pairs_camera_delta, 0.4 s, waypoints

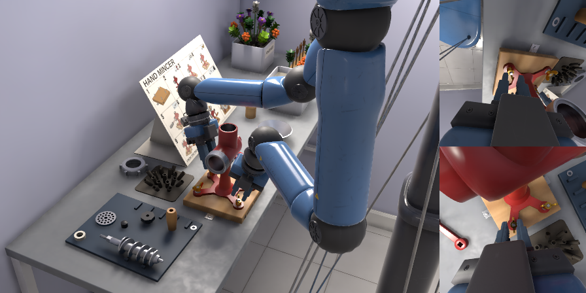R -25 49 1431, 26 95 18, -70 31 -65, 20. L 56 123 1307, -23 60 77, -89 -44 9, 20. Base. Camera 901, 1 -83 -55

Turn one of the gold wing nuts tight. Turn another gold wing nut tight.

R: position x=-1 y=+12 z=+8 rotation rx=+8.8 ry=+32.4 rz=+6.5 grip=-3 | L: position x=-1 y=+18 z=+13 rotation rx=+1.3 ry=-3.1 rz=-3.7 grip=-3 | base forward=+0 left=+0 turn_left=+0.0
